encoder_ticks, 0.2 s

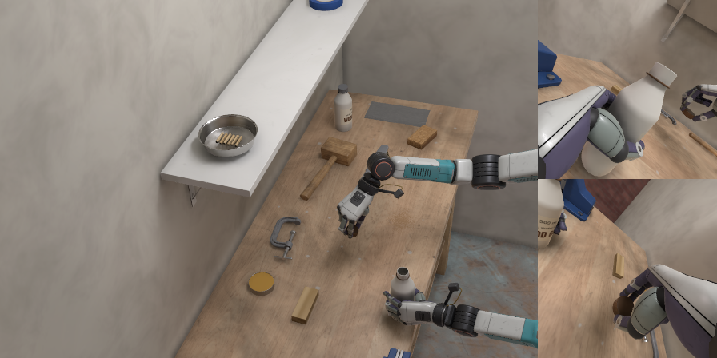R joints 22 47 9 69 61 -68 -48, 532 -558 143, 10 -12 -99, 93 37 4, 29, tips 15 22 122, 24 65 123, 5 66 123, -8 29 69, -17 30 59. L joints 44 -11 -83 44 76 12 50, 509 -330 79, -4 -96 -28, -100 5 -3, 47, tips 17 -13 122, 20 -80 123, 4 -71 123, -13 -76 119, -28 -77 107. Torso joints 573. Camera 1259 799 1661, -25 -72 -64, -92 40 -8
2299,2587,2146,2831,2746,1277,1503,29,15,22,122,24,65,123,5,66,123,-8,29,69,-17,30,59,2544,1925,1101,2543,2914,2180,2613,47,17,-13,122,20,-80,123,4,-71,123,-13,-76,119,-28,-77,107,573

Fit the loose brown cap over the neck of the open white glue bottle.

2321,2610,2118,2889,2845,1177,1345,14,19,56,109,21,45,117,5,50,116,-8,28,66,-16,30,58,2544,1925,1102,2543,2915,2179,2612,31,17,-44,114,20,-67,122,4,-54,118,-12,-69,118,-27,-70,108,573
